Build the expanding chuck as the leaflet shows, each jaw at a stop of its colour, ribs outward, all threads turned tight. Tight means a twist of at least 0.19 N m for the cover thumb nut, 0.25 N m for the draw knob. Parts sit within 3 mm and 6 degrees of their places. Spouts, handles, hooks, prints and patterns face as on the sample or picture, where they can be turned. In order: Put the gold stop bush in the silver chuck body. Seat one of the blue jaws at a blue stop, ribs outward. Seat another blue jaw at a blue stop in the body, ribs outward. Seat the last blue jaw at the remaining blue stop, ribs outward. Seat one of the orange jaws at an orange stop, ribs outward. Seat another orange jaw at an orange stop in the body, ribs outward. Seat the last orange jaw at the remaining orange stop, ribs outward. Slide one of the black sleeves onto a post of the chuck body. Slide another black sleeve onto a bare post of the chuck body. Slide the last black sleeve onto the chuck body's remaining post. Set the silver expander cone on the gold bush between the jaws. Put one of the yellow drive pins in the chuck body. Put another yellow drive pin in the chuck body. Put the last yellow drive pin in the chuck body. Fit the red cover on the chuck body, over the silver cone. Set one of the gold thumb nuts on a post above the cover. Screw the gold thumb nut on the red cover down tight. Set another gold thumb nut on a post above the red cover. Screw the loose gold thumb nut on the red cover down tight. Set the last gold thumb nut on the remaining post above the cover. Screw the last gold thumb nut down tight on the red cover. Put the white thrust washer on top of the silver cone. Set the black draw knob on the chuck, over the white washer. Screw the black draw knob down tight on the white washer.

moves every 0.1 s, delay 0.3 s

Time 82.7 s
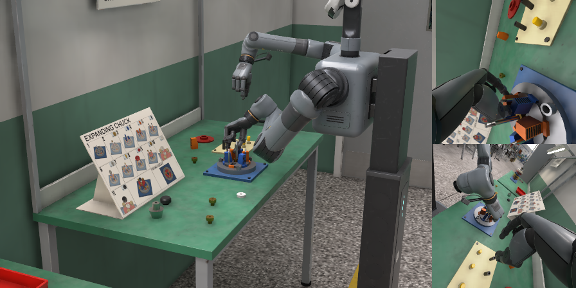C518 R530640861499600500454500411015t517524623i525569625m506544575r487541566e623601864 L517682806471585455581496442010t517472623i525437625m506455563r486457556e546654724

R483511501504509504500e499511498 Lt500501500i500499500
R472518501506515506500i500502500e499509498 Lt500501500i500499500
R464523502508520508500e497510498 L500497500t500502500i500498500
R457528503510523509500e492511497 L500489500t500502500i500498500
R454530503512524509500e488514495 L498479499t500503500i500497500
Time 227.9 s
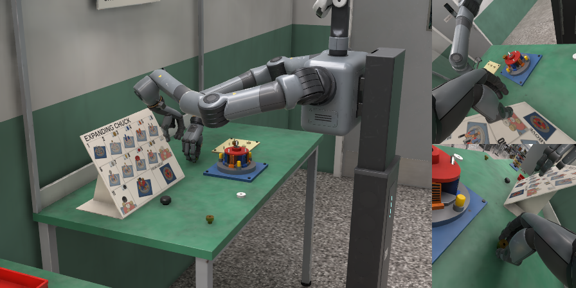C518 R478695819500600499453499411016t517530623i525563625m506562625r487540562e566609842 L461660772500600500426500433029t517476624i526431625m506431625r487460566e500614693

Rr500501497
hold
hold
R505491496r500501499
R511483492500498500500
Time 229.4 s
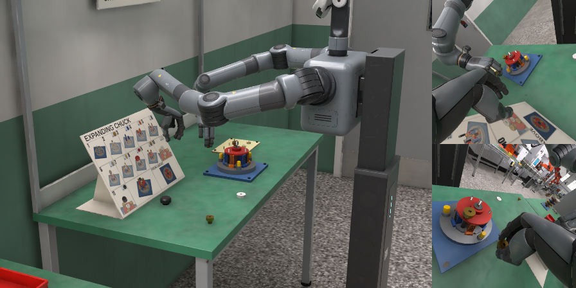C518 R495675806500600498522499402016t517529623i525563625m506561625r487542557e567597846 L461660772500600500426500433029t517476624i526431625m506431625r487460566e500613692

R519488484499469499500e491496490
R518490485500470499500e490495489
R521491484500478499500e495493495
R522493483500487499500
R515503489500494499500
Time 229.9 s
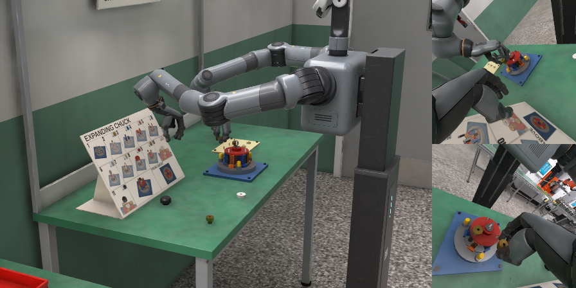C518 R507668796501600498572498430016t517529623i525563625m506561625r487542557e563594842 L461660772500600500426500433029t517476624i526431625m506431625r487460566e500613693

R505512496
R500512500
hold
hold
hold
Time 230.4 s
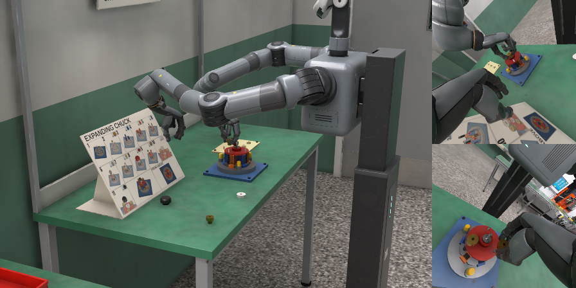C518 R513670792502600499580497440016t517529623i525563625m506561625r487542557e563595841 L461660772500600500426500433029t517476624i526431625m506431625r487460566e500613692

hold
hold
hold
R500504500
R501507499501500500500
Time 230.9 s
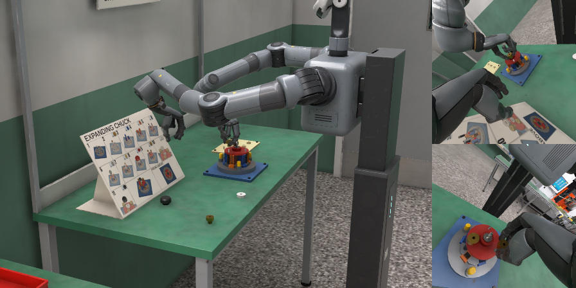C518 R513670791502600499580497440016t517529623i525563625m506561625r487542557e563595841 L461660772500600500426500433029t517476624i526431625m506431625r487460566e500613692

R501508499
R500507500
R500507500
R501507500500503500500
R501505500500516500500e508497510
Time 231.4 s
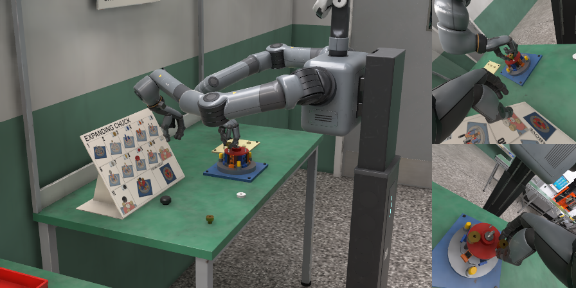C518 R513673791502600499580498440016t517529623i525563625m506561625r487542557e563596841 L461660772500600500426500433029t517476624i526431625m506431625r487460566e500613692

R501501500500529500500e515492518
R502501501500536500500
R502501501500538500500
R502501501500538500500e525491523
R502501501500535500500
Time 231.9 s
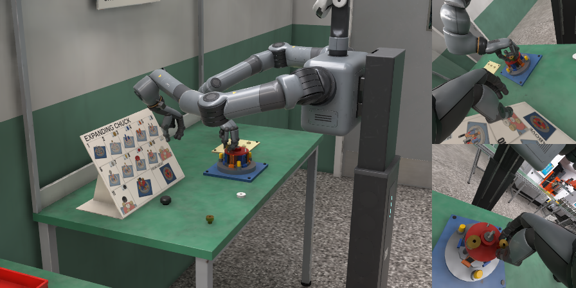C518 R513675791502600499553498415016t517529623i525562625m506561624r487542557e568595847 L461660772500600500426500433029t517476624i526431625m506431625r487460566e500613692

R502501501500522500500
hold
hold
hold
hold
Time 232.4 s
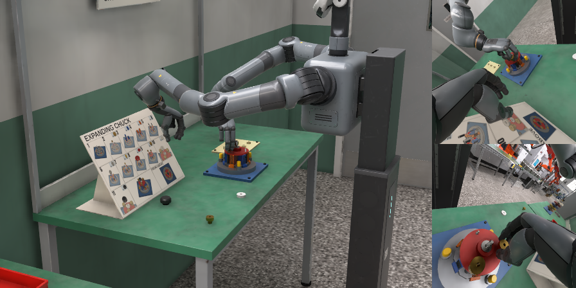C518 R513675791501600498508498400016t516529623i525562625m506561625r487542557e577591855 L461660772500600500426500433029t517476624i526431625m506431625r487460566e500613692

Rt503514497i499493498m500493498r500501499
Rt501505499i500498499m500497499r500501500
Rt500499500i500501500m500501500r500499500
Rt500499500i500501500r500499501
Rt500498500i500502500m500502500
Rt500498500i500502500m500502500
Rt500495500i501507500m500507500r500500501
Rt501496500m500508499r500499505
Rt501498500r500499505
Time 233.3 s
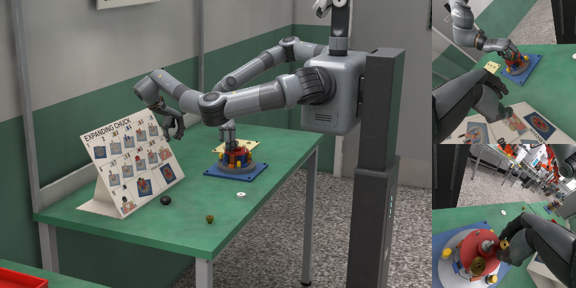C518 R513675791501600498508498400021t516526623i525564625m506564625r487542557e578591855 L461660772500600500426500433029t517476624i526431625m506431625r487460566e500613692

Rm500502500r500499506
R500499499r500499505
R501498497504502501500m500499500
R503497496509503501500r500500502
R504496495511503501500e496477494
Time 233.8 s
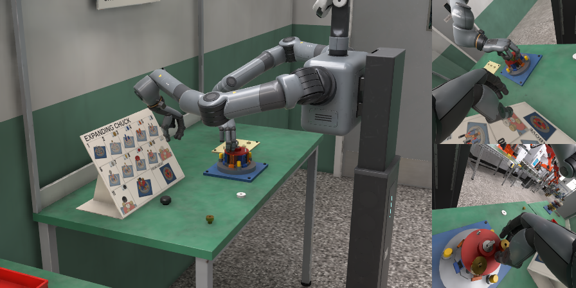C518 R514675792501600498508498400032t517523623i526571625m506572625r487540564e578591855 L461660772500600500426500433029t517476624i526431625m506431625r487460566e500613693

R503497495510503502500e495479493
R501498495506502501500e496489495
R501499494e497496497
R504500491e497497497
R508500485e497497497
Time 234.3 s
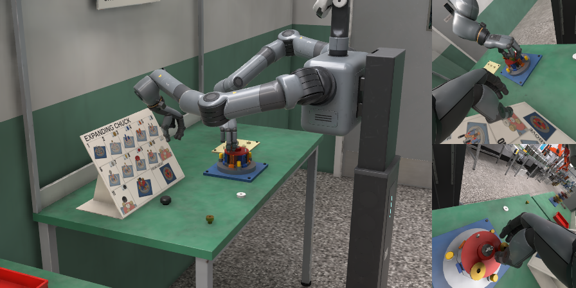C518 R515674790499599513503513401032t517523623i526571625m506571624r487540567e576583852 L461660772500600500426500433029t517476624i526431625m506431625r487460566e500613692

R507500479e494496494
R501499476t500507499
R488499481t499509499
R478500492t498506499
R481501506t499502500
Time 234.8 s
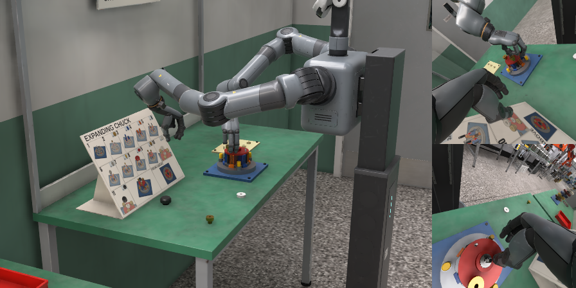C518 R517674783500599514503514401037t519518624i526571625m506571624r487540567e573581850 L461660772500600500426500433029t517476624i526431625m506431625r487460566e500613693

R488500516t499499500
R497500519t500498500
R505500519t500494501
R513501514t502492502e511495509 L501499501
R519501508t504491502e511492508
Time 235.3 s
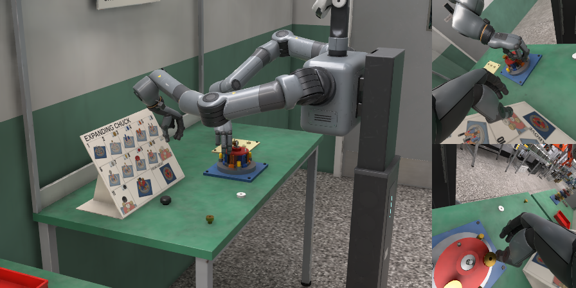C518 R509674783500599513503513401026t516528622i526571625m506571624r487540567e570585848 L461660772500600500426500433029t517476624i526431625m506431625r487460566e500613692

R521501498t506496501e508492505
R517501489t506501500
R508500480t504503500
R500500477t502505500 L499500498
R488500483t500506499
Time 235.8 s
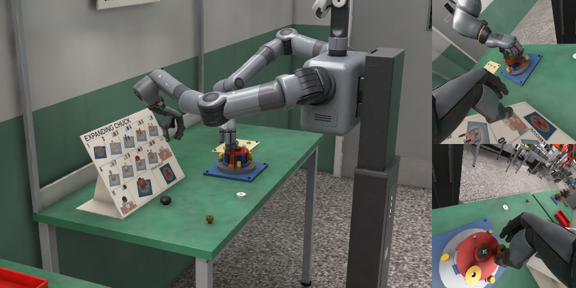C518 R516674788499599514503514401038t517517624i526571625m506571624r487540567e575582851 L461660773500600500426500433029t517476624i526431625m506431625r487460566e500613693

R480500493t498505499 L499501499
R481500506t496502499
R489500516t497500500
R497500521e506500506
R504500521t498493501
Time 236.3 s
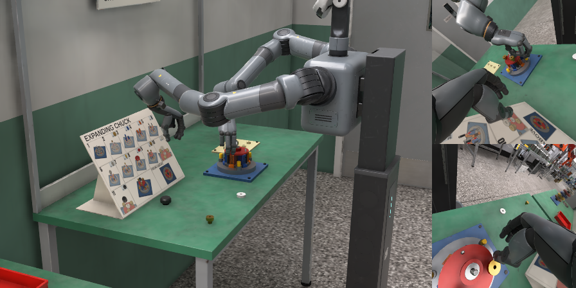C518 R511674780500599514503514401031t519524623i526571625m506571624r487540567e569584847 L461660772500600500426500433029t517476624i526431625m506431625r487460566e500613692

R513501515t500490502
R519502509t503489502 L501500502
R521502499t506493502 L502499502
R518501489t507499501
R509500481t505504500
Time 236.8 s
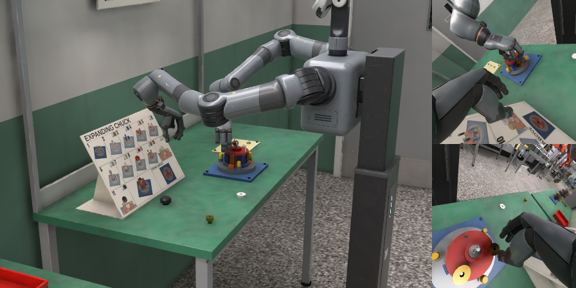C518 R511673788499599514503514401033t511521623i526571625m506571624r487540567e574583851 L461660772500600500426500433029t517476624i526431625m506431625r487460566e500613692

R500500478t502506499e490497491
R488500483t500507499e486501488
R480500493t498505499e487505489 L499501499
R480500506t497503500
R488501516t497501500 L500500501
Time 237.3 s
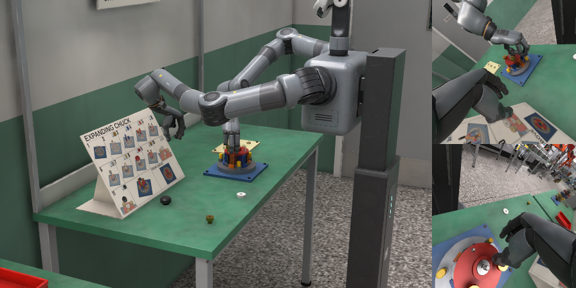C518 R516674781500599514503514401035t521519624i526571625m506571624r487540567e571582848 L461660772500600500426500433029t517476624i526431625m506431625r487460566e500613693

R497501521
R505500520t498495501 L501499501
R513501515t500491501
R519501509t503490502 L501499502
R522502500t506492501e509492506
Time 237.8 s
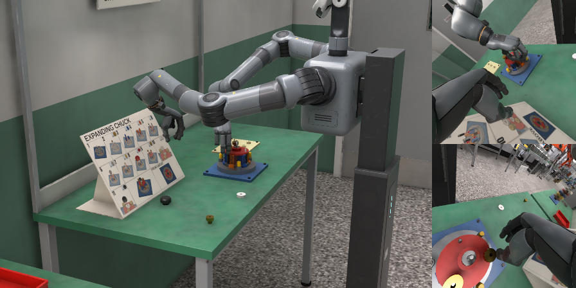C518 R509674785499599513503513401025t515530622i526571625m506571624r487540567e571585849 L461660772500600500426500433029t517476624i526431625m506431625r487460566e500613692

R519501489t508499501
R510500480t506504500 L501499498
R501500477t503506500
R488500483t501507499
R479500492t499506499 L499501499
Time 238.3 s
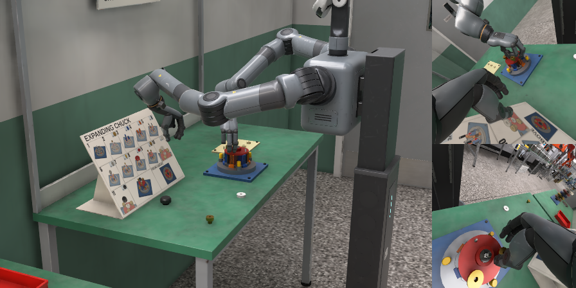C518 R517674786499599514503514401039t518515624i526571625m506571624r487540567e574582851 L462660773500600500426500433029t517476624i526431625m506431625r487460566e500613693

R480500506t496503499
R489501516e501502501
R497500520t497497501 L501499501
R505500520t498494501
R513501515t500491502
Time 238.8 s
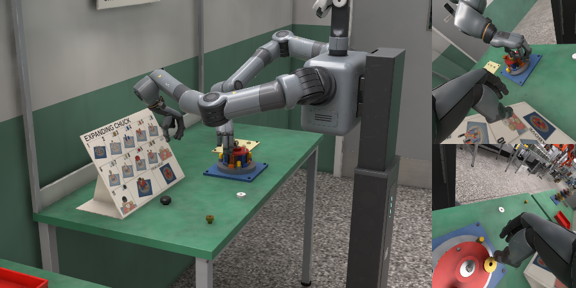C518 R510674781500599514503514401028t519527623i526571625m506571624r487540567e569585847 L461660772500600500426500433029t517476624i526431625m506431625r487460566e500613692

R519502510t502490502
R517502505t506494501 L502499502
Rt507500501 L502499501
Rt504502500
Rt501503500 L499501498
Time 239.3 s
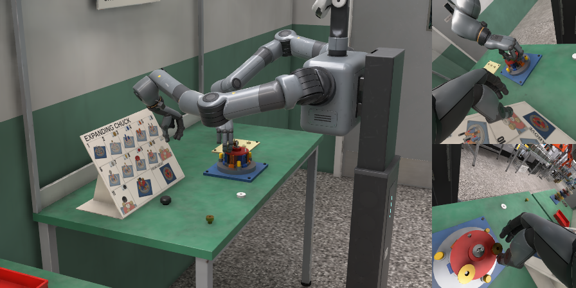C518 R513674789499599514503514401037t513518624i526571625m506571624r487540567e575584852 L461660772500600500426500433029t517476624i526431625m506431625r487460566e500613693

Rt499504499
R500500500t498505499
hold
Rt498505499
R500500498
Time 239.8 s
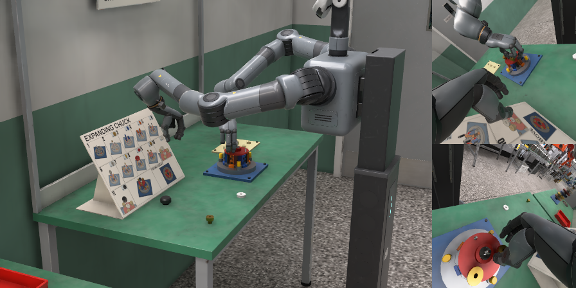C518 R514674789500599514503514401035t518519624i526571625m506571624r487540567e575584852 L461660772500600500426500433029t517476624i526431625m506431625r487460566e500613693

R504499493t499505499
R509498487t499506499
R507498480t500508499
R501498476t500510499e489496490
R488499481t498511499e486500488
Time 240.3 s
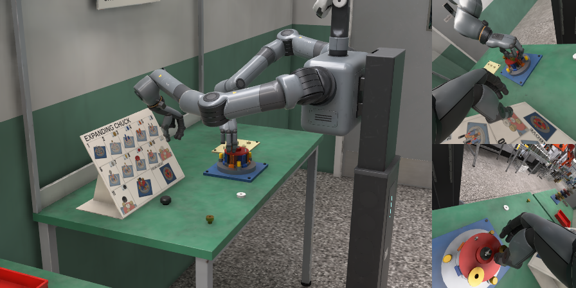C518 R516674788500599514503514401037t516518624i526571625m506571624r487540567e575583852 L461660772500600500426500433029t517476624i526431625m506431625r487460566e500613693

R478500491e487505489
R481501505t500499500e493508495
R488500516t500495501e501506502
R497499520e507502507
R506500518e510499509
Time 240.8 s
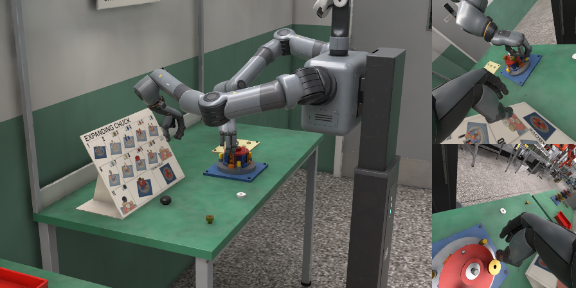C518 R511674780500599514503514401027t516528623i526571625m506571624r487540567e569584847 L461660772500600500426500433029t517476624i526431625m506431625r487460566e500613692

R513501513t502494501e512497510 L501499501
R519502507t504494501e512494509
R520501497t506498500 L501499501
R517500488t506502500
R509500480 L500499498
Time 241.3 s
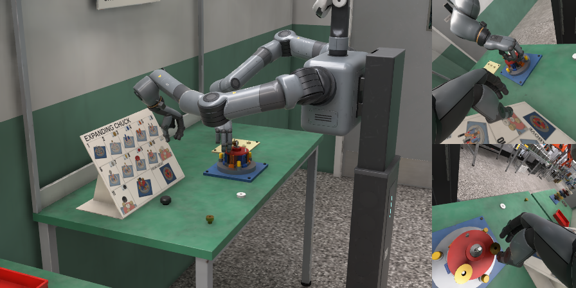C518 R511674788499599514503514401034t513520624i526571625m506571624r487540567e574583851 L461660772500600500426500433029t517476624i526431625m506431625r487460566e500613693

R500500477t502505499
R488500483t500506499
R479500493t499504499 L499501499
R481500506t497502500
R489500516t497500500e500504501 L501500501
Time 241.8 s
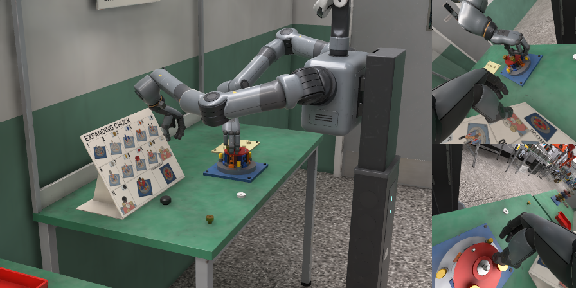C518 R516674781500599514503514401034t520521624i526571625m506571624r487540567e571583849 L461660772500600500426500433029t517476624i526431625m506431625r487460566e500613693

R497500520t497497501e507498506
R505500520t498493501
R513501515t500491502
R519502508t503490502
R521502499t505494501 L501499502
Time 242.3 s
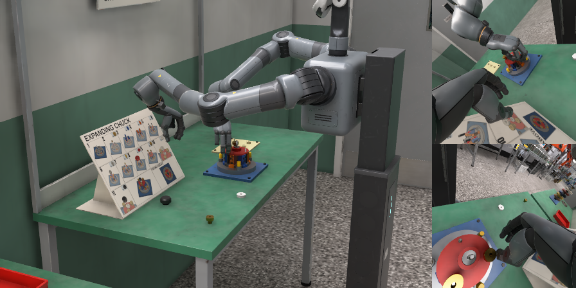C518 R509674785499599513503513401025t515529622i526571625m506571624r487540567e571584849 L461660772500600500426500433029t517476624i526431625m506431625r487460566e500613692

R517501489t506500500
R509501481t505504500 L501499498
R501501477t503506500
R489500483t500508499
R479499492t498506499e486504488
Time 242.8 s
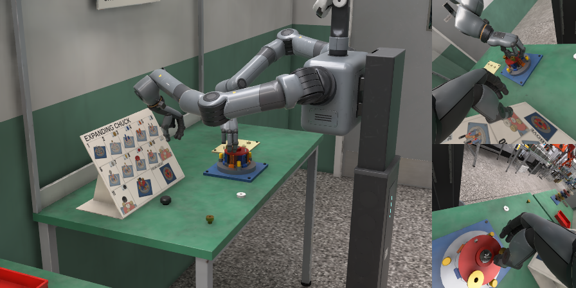C518 R517674786499599514503514401040t518515624i526571625m506571624r487540567e574583851 L461660773500600500426500433029t517476624i526431625m506431625r487460566e500613693

R479500506t496504499e493504494
R487500516t496502500e500505501
R497500520t497498500e507502507 L500500501
R505500520t498494501e510499509
R513501515t500491502
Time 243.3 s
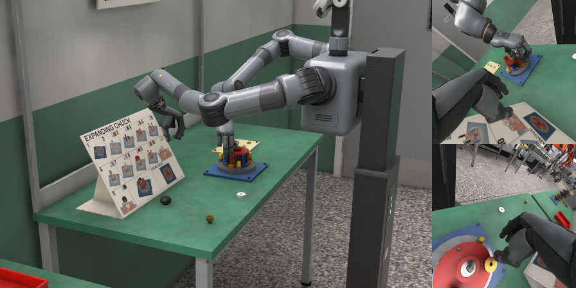C518 R510674781500599514503514401027t519527623i526571625m506571624r487540567e570585847 L461660772500600500426500433029t517476624i526431625m506431625r487460566e500613692

R519502509t502490502
R521503499t505493501 L501499502
R518503490t507498501
R511501481t506504500 L501499499
R502501477t504507500 L500500497
